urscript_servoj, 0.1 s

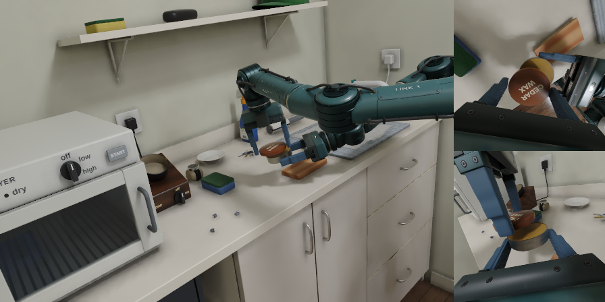R joints 81 -19 -116 52 -8 -25 -65, 578 291 84, 66 71 -25, 73 -68 0, 74. L joints 84 35 -69 49 83 -105 -34, 584 327 126, -11 -13 -98, -72 -67 17, 84. Torso joints 429. Camera -98 982 480, 76 -55 -35, -62 -77 -14
servoj([1.4222, -0.3310, -2.0280, 0.9100, -0.1458, -0.4277, -1.1392]) # right
rq_move(83) # right
servoj([1.4662, 0.6181, -1.1975, 0.8544, 1.4560, -1.8292, -0.5858]) # left
rq_move(60) # left
set_torso([0.429])

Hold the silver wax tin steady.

servoj([1.4220, -0.3306, -2.0275, 0.9111, -0.1467, -0.4291, -1.1391]) # right
rq_move(107) # right
servoj([1.4102, 0.7451, -1.2055, 0.9765, 1.4362, -1.7747, -0.6050]) # left
rq_move(88) # left
